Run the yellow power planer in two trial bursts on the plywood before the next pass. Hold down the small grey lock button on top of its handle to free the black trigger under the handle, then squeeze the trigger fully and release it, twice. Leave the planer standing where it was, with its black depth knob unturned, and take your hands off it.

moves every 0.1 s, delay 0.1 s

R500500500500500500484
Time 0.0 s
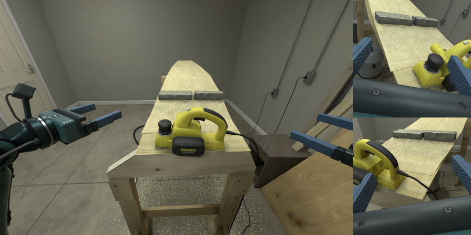C529 R586548319456507590588486544110e602613241 L450546337548508587588497452110e407609258

R499500503499501501500
R498500507497502504500
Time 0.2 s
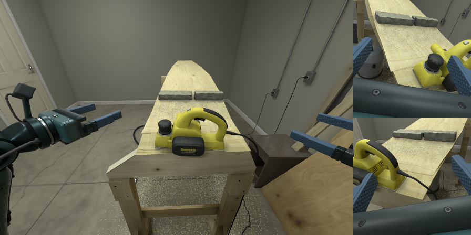C529 R585548319457508590589487544099e602613242 L450546337548508587588497452110e407609258

R494499515495503507500
R490498523493504511500
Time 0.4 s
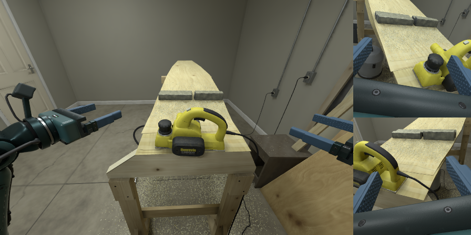C529 R584548322458509590590493543094e603612243 L450546337548508587588497452110e407609258

R484497527491505513500
R479498529490506514500
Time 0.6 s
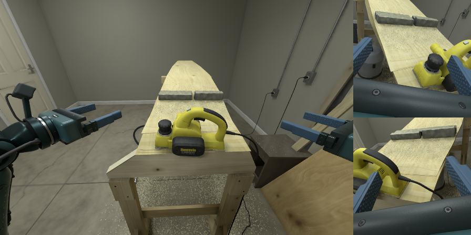C529 R581547328460511591592504539094e605610247 L450546337548508587588497452110e407609258

R473497529490506514500
R467497527490506515500e496488537
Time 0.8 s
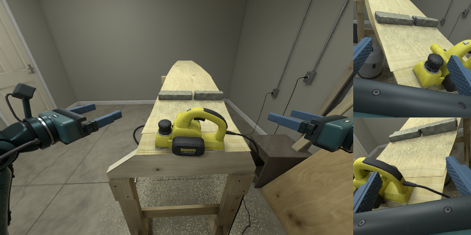C529 R575547335463514592592517534094e606607254 L450546337548508587588497452110e407609258

R460497523489506515500e489489543
R455498520489506515500e481490545
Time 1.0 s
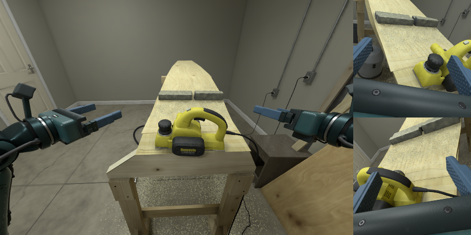C529 R567546340466517592591530528094e604605263 L450546337548508587588497452110e407609258

R452499514490506514500e473491544
R450501508490506514500
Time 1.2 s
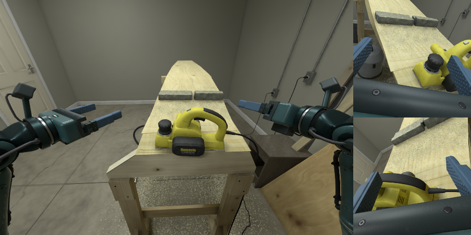C529 R557546343468521592589541521094e598603272 L450546337548508587588497452110e407609258

R450503501490506515500
R453505496490505515500e469492527
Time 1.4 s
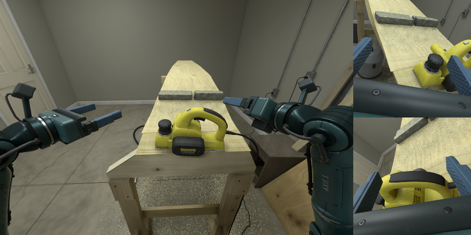C529 R546547344470525592584552514094e590602280 L450546337548508587588497452110e407608258

R457507492489505514500e481488522
R462509489489505514500e489487518
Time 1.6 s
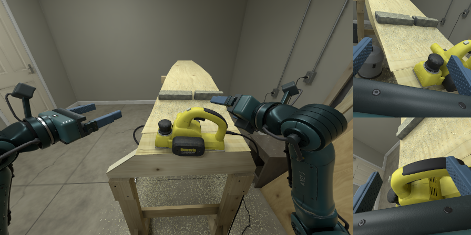C529 R537548342471529591579561506094e586600285 L450546337548508587588497452110e407609258

R470511488491505513500e492490513
R477512488492505512500e494494509
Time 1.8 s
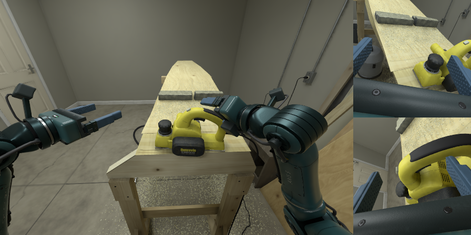C529 R530550340472532590572569498094e584597288 L450546337548508587588497452110e407609258

R486510491493503509500e497496505
R493507495495502506500e501497501
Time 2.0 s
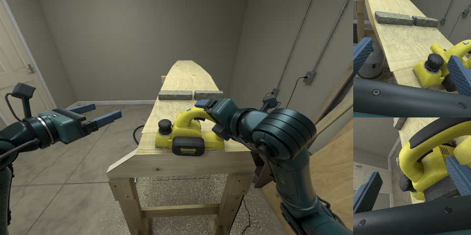C529 R526552338472535590567574492094e583596289 L450546337548508587588497452110e407608259

R498504498498501503500e503499499
R499502499499500501500e502500499
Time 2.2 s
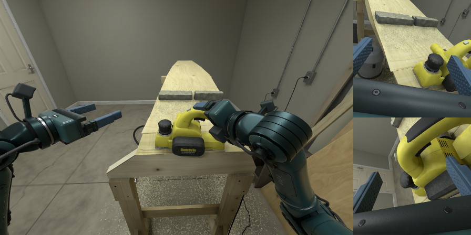C529 R526554337472535589565575490094e584596289 L450547337548508587588497452110e407609258

R500501500
hold
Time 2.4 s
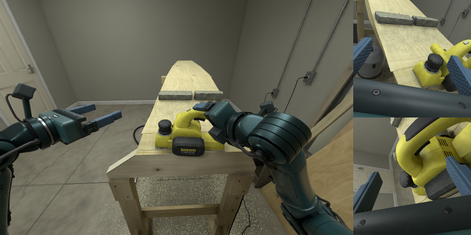C529 R526554337472536589565575490094e584596289 L450547337548508587588497452110e407609258

hold
R498502504e504498501
R496504511e510493502
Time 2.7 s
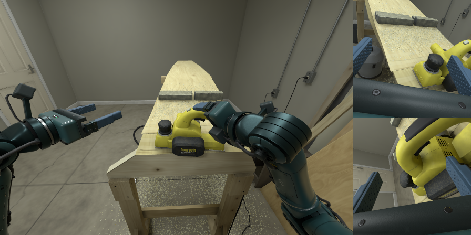C529 R526554337472536589565575490094e584596289 L450547337548508587588497452110e407609258

R494506518501501499500e515489503
R493509524e514488502
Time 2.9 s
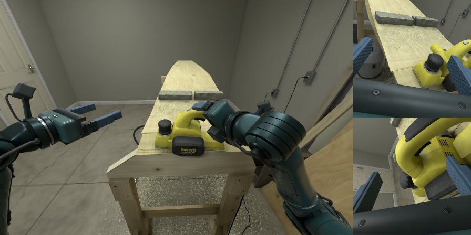C529 R524555340472536589565575490094e587593290 L450546337548508587588497452110e407608258

R492510526e506494501
R492510525e498500500
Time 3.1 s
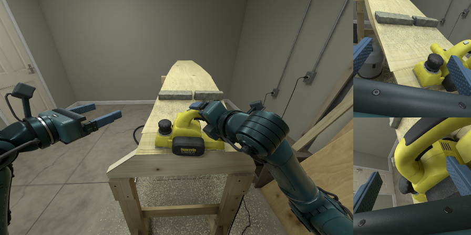C529 R523557346473536590566575490094e589592290 L450546337548508587588497452110e407608259

R493509523500500500500e495502501
R494508520e498500501
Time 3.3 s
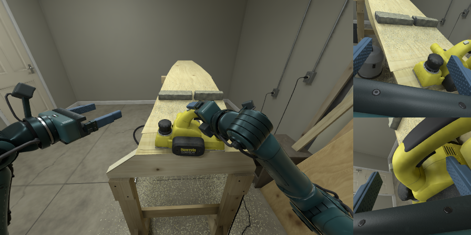C529 R521559351473536590566575490094e588592290 L450546337548508587588497452110e407609258

R496506515e500497502
R497504510e502497501
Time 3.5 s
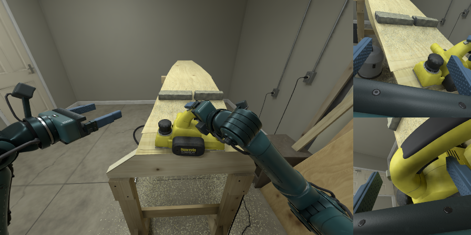C529 R520561355473536590566575490094e588592291 L450546337548508587588497452110e407609258

R498502505e501498501
hold
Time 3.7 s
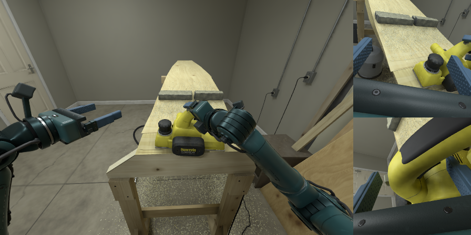C529 R519562357473536590566575490094e588591291 L450546337548508587588497452110e407609258

hold
R501501500500500500482
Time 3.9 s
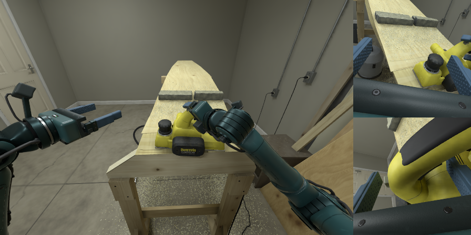C529 R519561357473536590566575490094e588591291 L450546337548508587588497452110e407609258

R502503500
R503505500
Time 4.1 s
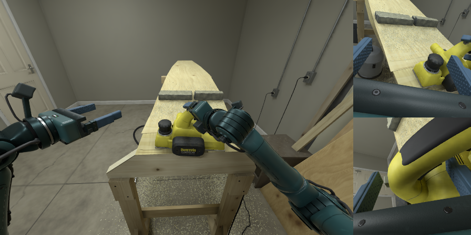C529 R519562357473536590566575490084e589591290 L450546337548508587588497452110e407609258

Re505499498
hold
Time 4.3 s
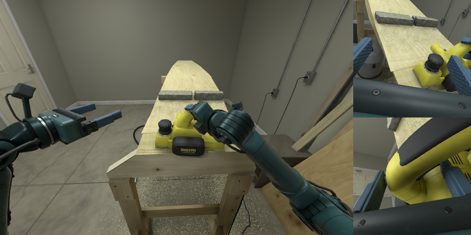C529 R520562357473535590565575490077e590591290 L450546337548508587588497452110e407609258

hold
R499499499499501499460
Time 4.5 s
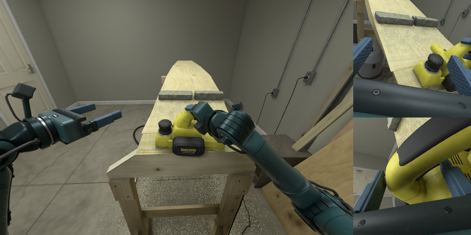C529 R520562357473535590565575491077e590591290 L450546337548508587588497452110e407609258

R496496499499501499460
R496496500499500500460
